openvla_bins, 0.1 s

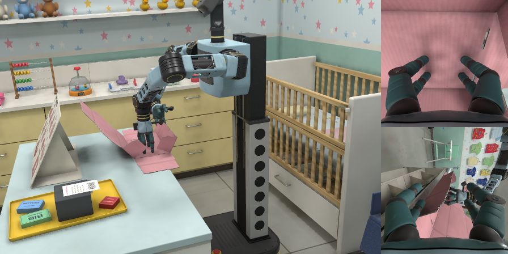R -141 -38 1977, 32 45 -83, 1 -88 -47, 81, tips 19 -49 131, 19 48 131, -19 49 131, -19 -48 131. L -200 93 1754, 5 94 33, 31 29 -90, 58, tips 19 37 131, 19 -37 131, -19 -36 131, -19 37 131. Base. Camera 1481, -5 -94 -32

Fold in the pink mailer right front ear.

120 128 122 128 128 128 187 128 128 128 128 128 128 128 128 128 128 128 128 128 128 128 128 128 128 133 128 128 128 128 128 128 128 128 128 128 128 128 128 128 128
